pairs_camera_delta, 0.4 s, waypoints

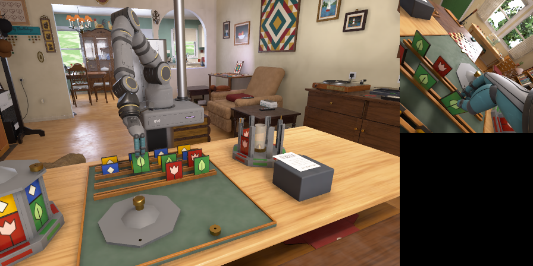R -184 63 722, 1 95 31, 37 29 -88, 0, tips 13 31 104, 18 45 105, 3 43 105. Base. Camera 381, -2 -95 -32

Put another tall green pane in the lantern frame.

position x=+37 y=-73 z=-12 rotation rx=+0.0 ry=+2.6 rz=+0.9 grip=-1 thumb thumb_x=+1 thumb_y=+12 thumb_z=-4 index index_x=-1 index_y=-6 index_z=-2 middle middle_x=+0 middle_y=-5 middle_z=-3 | base forward=+0 left=+0 turn_left=+0.0
